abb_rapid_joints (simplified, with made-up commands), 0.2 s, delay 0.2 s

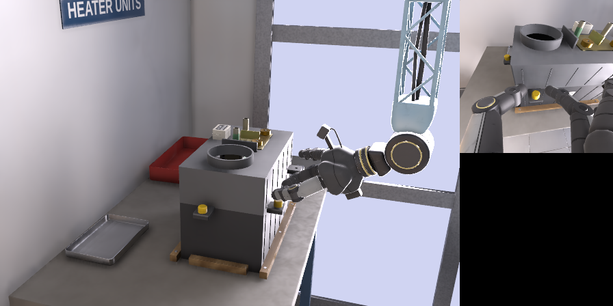R joints -15 58 0 124 50 -62 88, 714 -19 205, 70 -51 -49, -57 -82 4, 34, tips 0 -30 176, 30 125 157, 0 27 178, -30 125 157. Torso joints 656. Base. Camera 992 924 651, -15 -92 -35, -99 15 2
MoveAbsJ [-14.7,58.0,0.4,123.7,50.5,-61.8,88.4], v10, fine, tool0;
g_MoveTo 34.2;
Set_thumb [0.0,-30.3,176.1];
Set_index [30.3,124.8,156.8];
Set_middle [0.0,27.2,177.8];
Set_ring [-30.3,124.6,156.8];
Set_torso [656.2];
Set_base [0.0,0.0,0.0];

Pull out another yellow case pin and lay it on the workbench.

MoveAbsJ [-13.9,61.0,0.1,121.6,49.0,-62.1,89.3], v100, fine, tool0;
g_MoveTo 34.7;
Set_thumb [0.0,-30.9,176.1];
Set_index [30.3,125.6,156.3];
Set_middle [0.0,28.2,177.5];
Set_ring [-30.3,124.8,157.1];
